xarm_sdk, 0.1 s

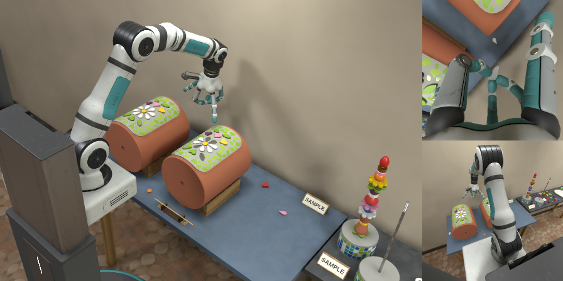R 663 40 266, 4 18 -98, 97 -23 0, 13, tips 0 -15 132, 100 -33 140, 8 12 132, -9 11 132, -109 -35 132. Base. Camera -557 -982 1298, 62 50 -61, 65 -76 4
arm.set_servo_cartesian([663.1, 39.6, 265.7, -179.9, -10.4, 76.6])
arm.set_gripper_position(68)
arm.move_thumb(0.0, -15.2, 132.3)
arm.move_index(100.4, -32.6, 139.6)
arm.move_middle(7.8, 11.8, 132.1)
arm.move_ring(-8.7, 10.7, 132.4)
arm.move_little(-108.8, -35.5, 132.1)
base.move(0.0, 0.0, 0.0)

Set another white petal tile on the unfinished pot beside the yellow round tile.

arm.set_servo_cartesian([635.6, 3.3, 277.8, -181.7, -7.8, 94.6])
arm.set_gripper_position(0)
arm.move_thumb(0.0, -10.4, 128.5)
arm.move_index(104.8, -34.1, 135.8)
arm.move_middle(5.2, 7.7, 129.2)
arm.move_ring(-5.3, 7.0, 129.4)
arm.move_little(-108.9, -35.6, 132.0)
base.move(0.0, -0.2, 0.0)
